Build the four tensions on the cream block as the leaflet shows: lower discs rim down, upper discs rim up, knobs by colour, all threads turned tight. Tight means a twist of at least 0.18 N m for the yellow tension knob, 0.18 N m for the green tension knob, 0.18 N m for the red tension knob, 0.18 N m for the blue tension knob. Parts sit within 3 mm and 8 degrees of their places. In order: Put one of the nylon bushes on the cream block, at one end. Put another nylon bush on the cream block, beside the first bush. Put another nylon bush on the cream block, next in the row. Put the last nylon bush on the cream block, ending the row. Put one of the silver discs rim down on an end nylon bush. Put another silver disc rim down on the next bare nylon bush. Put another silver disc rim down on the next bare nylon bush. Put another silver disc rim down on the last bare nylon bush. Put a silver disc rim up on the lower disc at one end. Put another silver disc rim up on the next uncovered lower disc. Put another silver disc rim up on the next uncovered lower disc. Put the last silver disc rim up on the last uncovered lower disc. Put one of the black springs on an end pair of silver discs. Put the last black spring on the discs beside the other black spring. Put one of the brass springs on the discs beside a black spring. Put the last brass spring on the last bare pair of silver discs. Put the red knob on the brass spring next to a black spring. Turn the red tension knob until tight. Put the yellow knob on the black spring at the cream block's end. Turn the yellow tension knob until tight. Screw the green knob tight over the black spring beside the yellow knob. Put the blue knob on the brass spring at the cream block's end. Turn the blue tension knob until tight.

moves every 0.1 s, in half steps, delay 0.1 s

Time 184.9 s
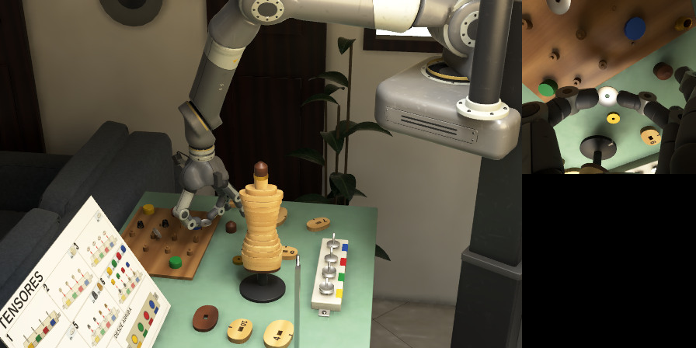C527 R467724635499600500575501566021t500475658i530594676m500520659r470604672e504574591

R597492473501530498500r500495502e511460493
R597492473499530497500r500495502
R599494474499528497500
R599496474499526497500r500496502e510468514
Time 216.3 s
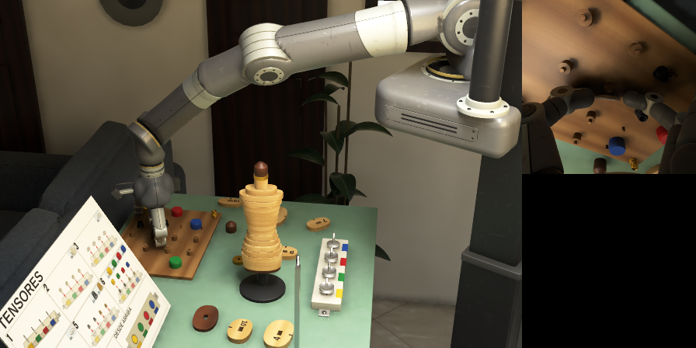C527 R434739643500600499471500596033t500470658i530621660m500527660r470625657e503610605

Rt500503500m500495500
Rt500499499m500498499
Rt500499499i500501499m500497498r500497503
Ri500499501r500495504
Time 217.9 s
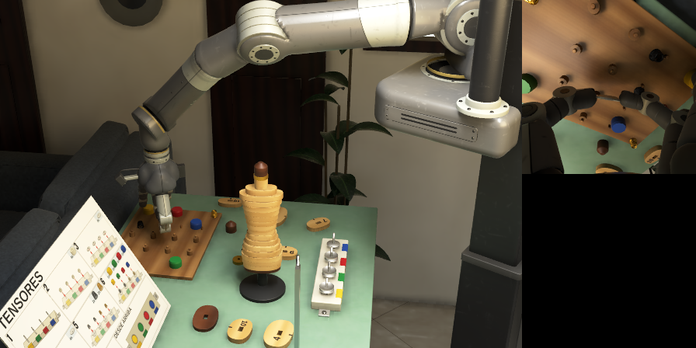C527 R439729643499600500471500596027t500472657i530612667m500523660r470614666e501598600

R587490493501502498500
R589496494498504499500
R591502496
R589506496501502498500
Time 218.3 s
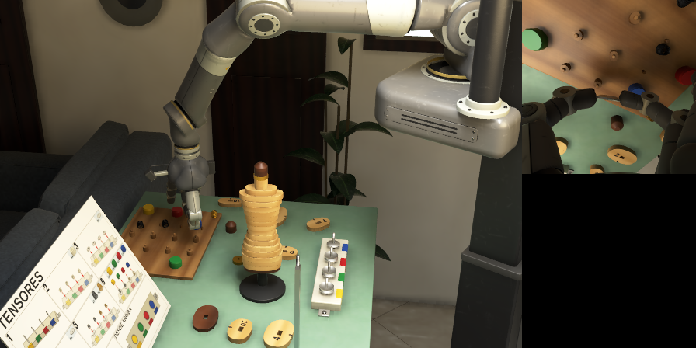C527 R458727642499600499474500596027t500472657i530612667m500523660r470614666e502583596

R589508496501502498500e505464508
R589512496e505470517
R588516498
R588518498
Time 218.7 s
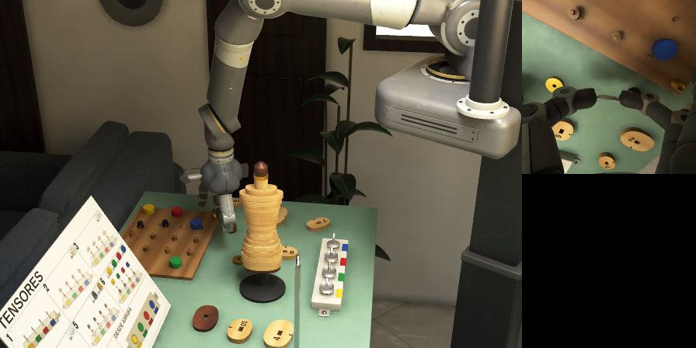C527 R478729641499600500474500597027t500472657i530612667m500523660r470614666e503574599

R584522498499502497500
R573528499
R554532498
R532530499
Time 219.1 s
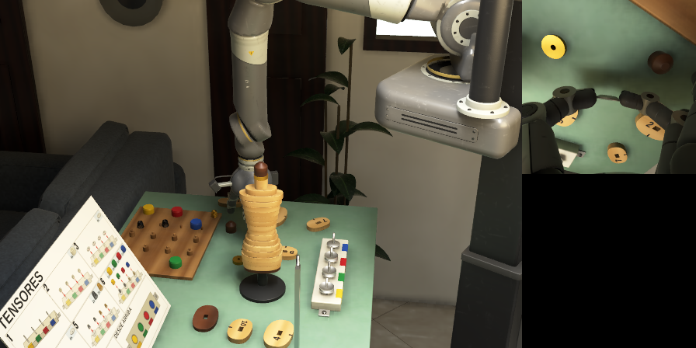C527 R495735640500600499475500597027t500472657i530612667m500523660r470614666e504571611

R515522499
hold
R500502500
hold
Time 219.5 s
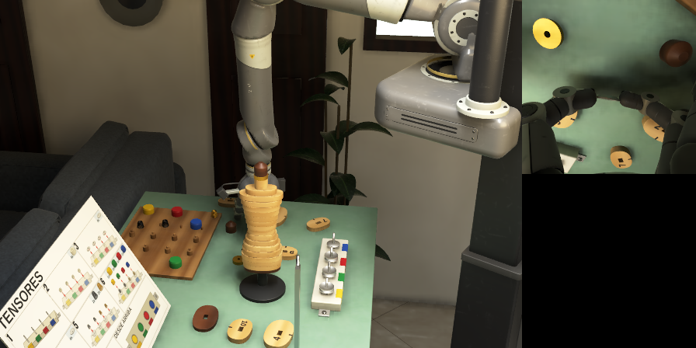C527 R497738640500600499475501597027t500472657i530612667m500523660r470614666e505573618

hold
R496504501
R492508499502498501500
R492510499
R494510500
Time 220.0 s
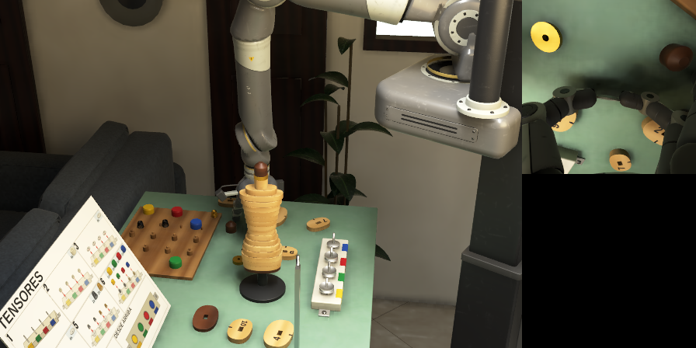C527 R496740640500600500474500597027t500472657i530612667m500523660r470614666e504574617

R496508501
R498506499
hold
hold
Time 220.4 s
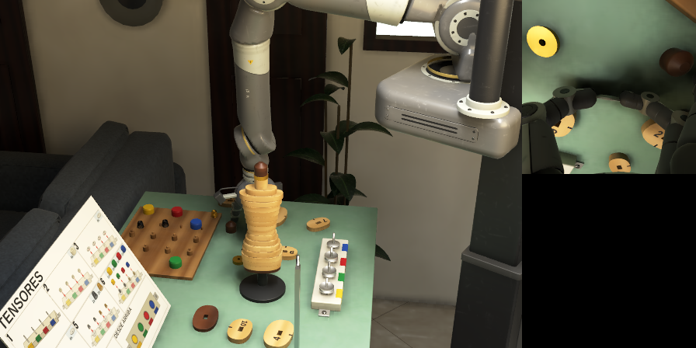C527 R496741640500600501475499597027t500472657i530613666m500523660r470615666e504576617

hold
R500500500500500500500
hold
hold
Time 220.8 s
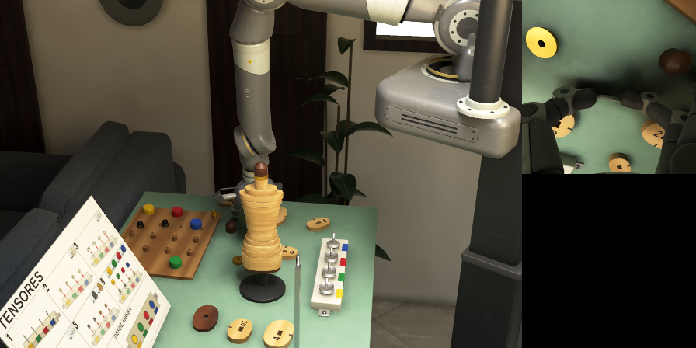C527 R495741640499600502475498597027t500472657i530612667m500523660r470615666e504576617

hold
hold
Rm500498500
Rt500501500m500499500r500501500
Rt500499500i500499500m500501500
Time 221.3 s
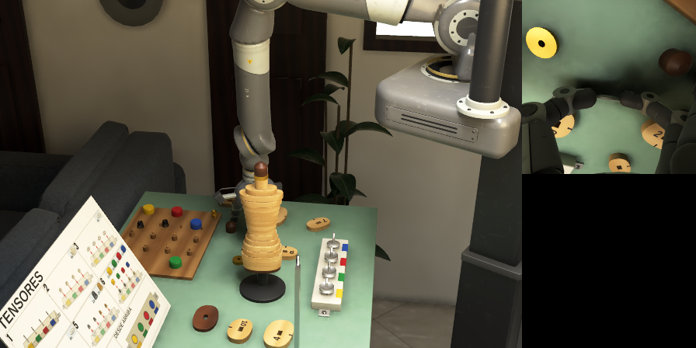C527 R495741640499600502475498597027t500472657i530612667m500523660r470615666e504576617

Rt500497500i500499500m500502500
Rt500496500i500500501m500504500r500500501
Rt500496500
Rt500498500i500499501r500500501
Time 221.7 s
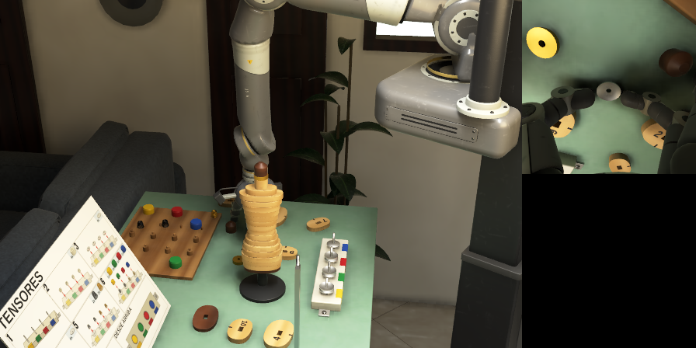C527 R495741640499600502475498597033t500470658i530614666m500526660r470615665e504576617

Ri500500499
Ri500500499
hold
Ri500498501r500499501
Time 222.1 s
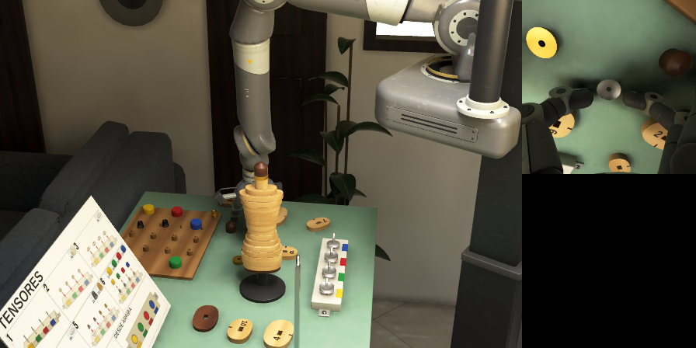C527 R495741640499600501475498597036t500468657i530614665m500527660r470615665e504576617

Ri500498501r500500501
Rr500499501
Ri500499501r500498501
Ri500499501r500499500
hold
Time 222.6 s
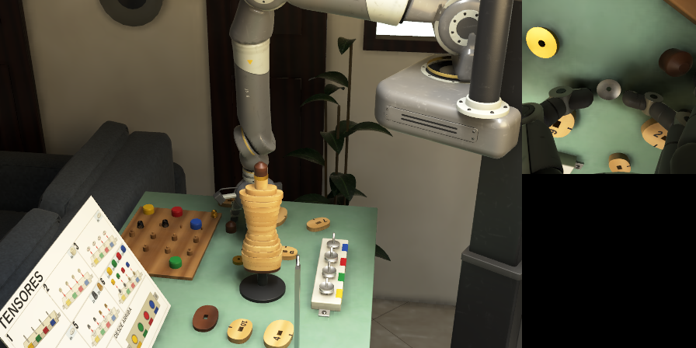C527 R495741640499600502475498597036t500468658i530613666m500527660r470613667e504576617

R498504499496500499500i500499501r500502498
R496506499492500499500r500503498
R494506498r500503498
R492508499r500503498
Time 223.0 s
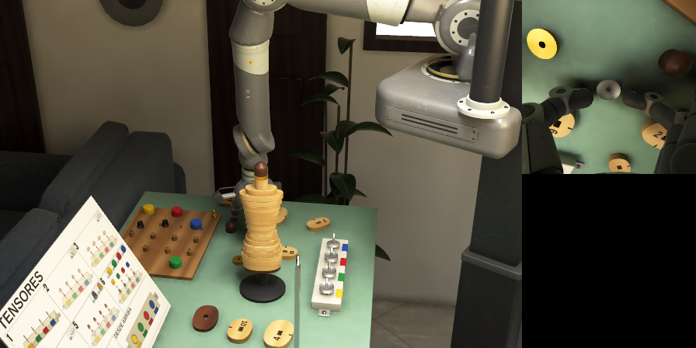C527 R495741640500600500475499597036t500468658i530613666m500527660r470613667e504576616

R494510500r500502499
R498512499
hold
R500510500494498498500r500499501
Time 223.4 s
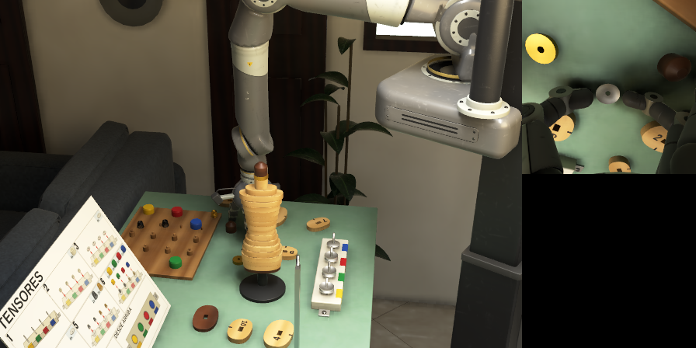C527 R494741640499600501476499597036t500468658i530615665m500527660r470616664e504577616

Ri500496503
Ri500495503r500498501
Rr500498502
R500506500i500494504
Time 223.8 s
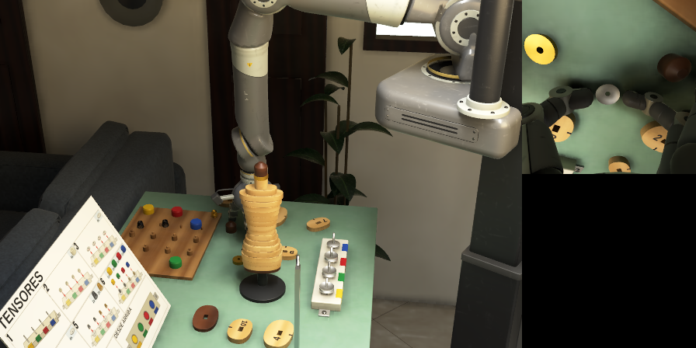C527 R494742640499600502475498597036t500468657i530614665m500527660r470616664e503577615

R501504498r500497502
Ri500494504r500500501
Ri500494504r500500501
Rr500499501
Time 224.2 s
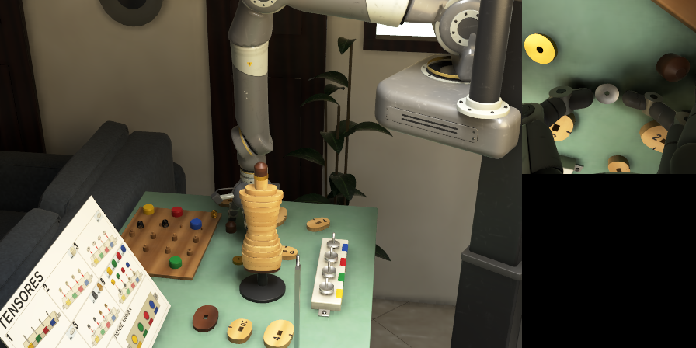C527 R494741640499600501475499597036t500468657i530614665m500527660r470616664e503577615

Rr500497502
Rt500506501i500509493m500495500r500508493
Ri500511492
Rt500505500m500495500r500508493
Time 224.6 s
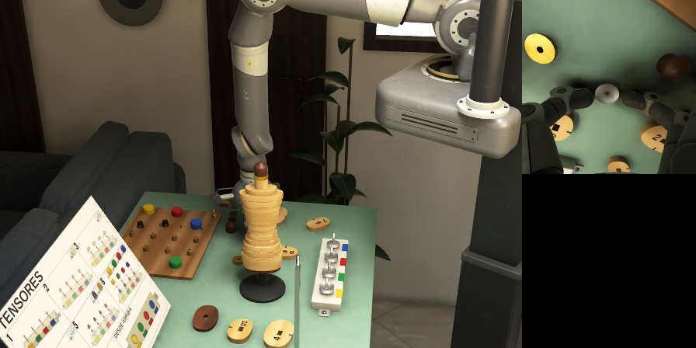C527 R494741640499600501475499597032t500470658i530617663m500526660r470619662e503577615

Rt500504500i500505496m500495500
Rm500495500
Rt500499500m500499500
Rt500499499i500499501m500498499r500499501
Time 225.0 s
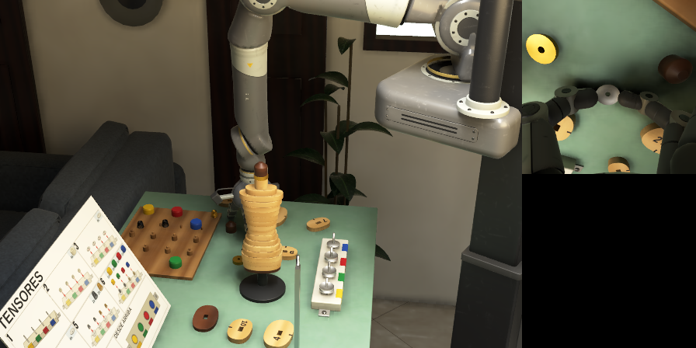C527 R494742640500600499475501597024t500474658i530624657m500522660r470625657e503578615

Rt500501498i500495504m500496498r500494505
Ri500493506r500493506
Rt500503499i500493506m500495499r500493506
Ri500492506r500492506
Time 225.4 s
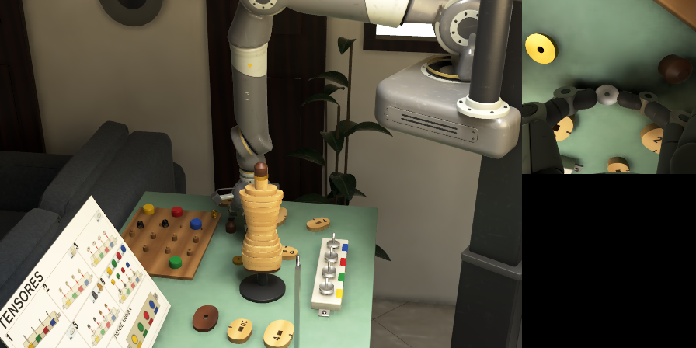C527 R494742640500600499475501597023t500473657i530621660m500520659r470621660e503578615

Rt500503500i500492506r500492506
Rr500492506
Ri500492506r500492506
R503496497t500503499m500496498
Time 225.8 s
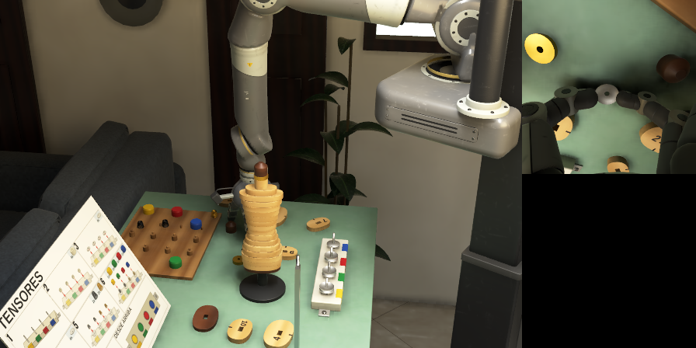C527 R494741640500600500475500597022t500474657i530618663m500519659r470618663e503577615

R503486497
R501472498i500492505r500492505
R502456501i500492505r500492505
R511444498498496499500i500492505r500492505
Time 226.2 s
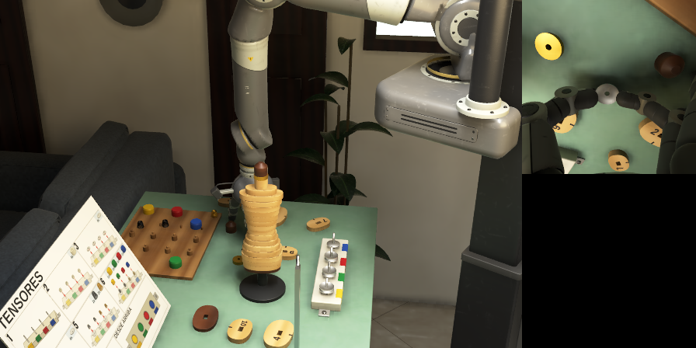C527 R494737640500600499475501597022t500474657i530609669m500519659r470609669e504574614

R524442494498490499500i500492505r500492505
R540458489500480500500r500493504
R554478485500474500500e528458570
R553490487498478499500e523474561
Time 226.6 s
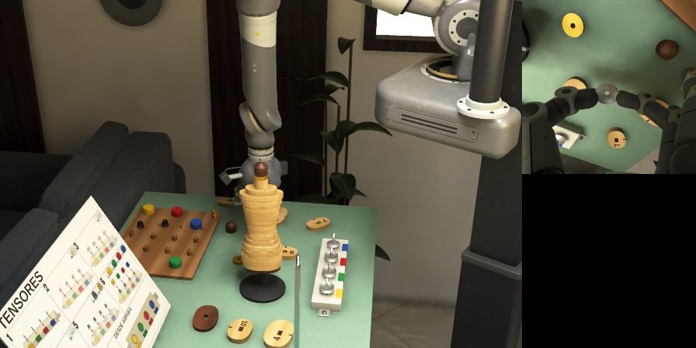C527 R501726638500600499464501593022t500474657i530601674m500519659r470601674e508561617

R544494490498482499500r500498501e505490508
R536498488500484500500
R533498486500484500500
R536498489500484500500
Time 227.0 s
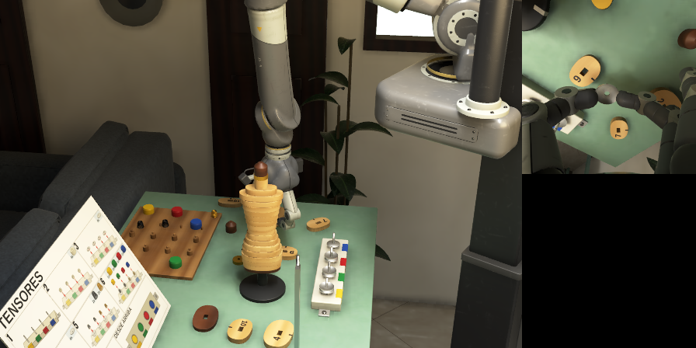C527 R510725635500600499451501587022t500474657i530600675m500519659r470598675e509558620

R553496487501478498500
R571494481500468500500
R579492475500464500500
R578490477500464500500e492526427
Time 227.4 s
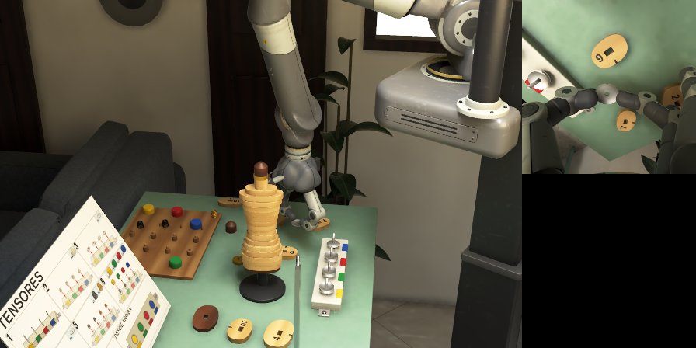C527 R523724632500600498435501576022t500474658i530600675m500519659r470598675e507561604

R577492481500464500500e495530437
R573496481500468500500e496538446
R554506485500476500500
R533516491500484500500
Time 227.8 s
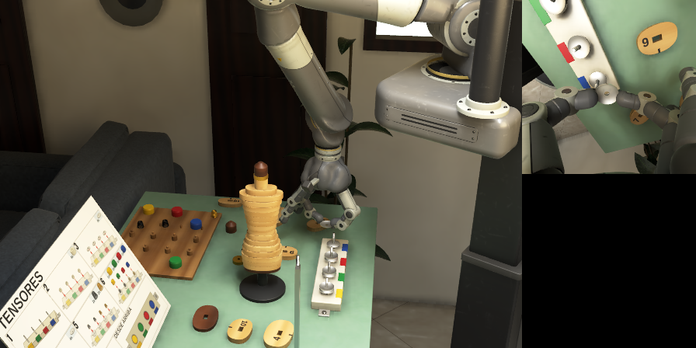C527 R539722627500600498418501557022t500474658i530600675m500519659r470598675e505568589

R517516495
hold
hold
hold
R498500499502500501500
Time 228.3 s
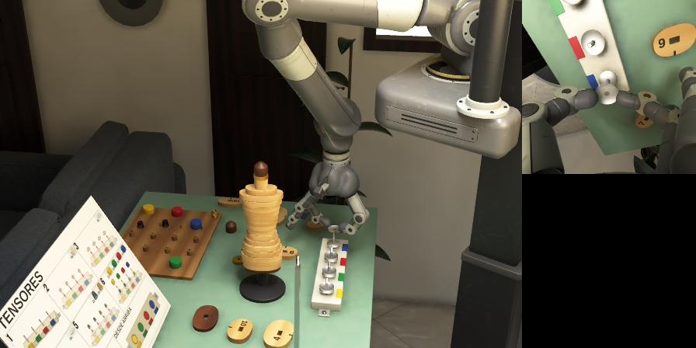C527 R542725626500600498415501553022t500474658i530600675m500519659r470598675e504574585

R496502499
R497506497
R498508499
R500510500
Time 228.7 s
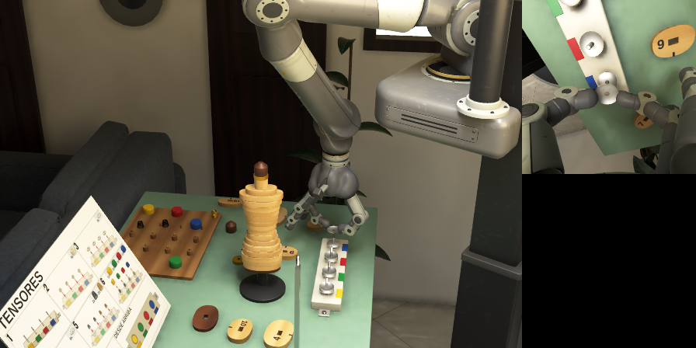C527 R541725626500600499415500553022t500474658i530600675m500519659r470598675e505575584

R500510500
R500510500
R500510500502500501500
R500510500
